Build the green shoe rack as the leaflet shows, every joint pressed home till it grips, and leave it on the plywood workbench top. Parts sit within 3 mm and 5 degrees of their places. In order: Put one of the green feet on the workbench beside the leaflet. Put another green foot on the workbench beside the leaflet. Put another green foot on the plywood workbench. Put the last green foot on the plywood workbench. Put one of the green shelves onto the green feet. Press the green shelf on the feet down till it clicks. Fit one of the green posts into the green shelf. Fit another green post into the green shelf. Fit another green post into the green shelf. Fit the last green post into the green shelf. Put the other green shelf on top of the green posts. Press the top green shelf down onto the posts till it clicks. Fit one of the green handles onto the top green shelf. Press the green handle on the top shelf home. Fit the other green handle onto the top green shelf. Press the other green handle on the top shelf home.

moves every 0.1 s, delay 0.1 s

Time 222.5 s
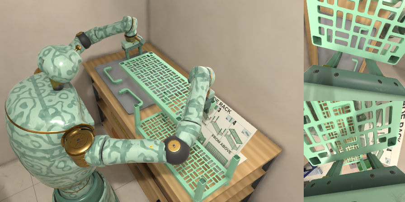C543 R550683423510599504583490555070e517654359 L473685537507600506417509445069e402656543

B500490500
B500490500
B500491500
B500493500
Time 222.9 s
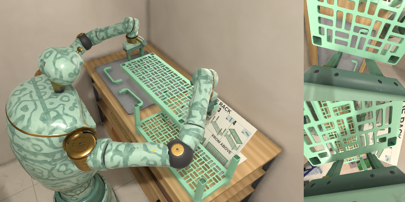C543 R552683419510599504583490555070e519654355 L476685533507600506417509445069e404656539

B500494500
B500496500
B500497500
hold
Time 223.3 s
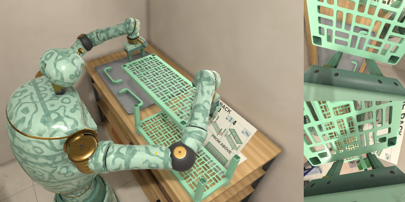C543 R553683417510599504583490555070e521654353 L477685531507600506417509445069e406656537

hold
B500498500
B500496500
B500495500
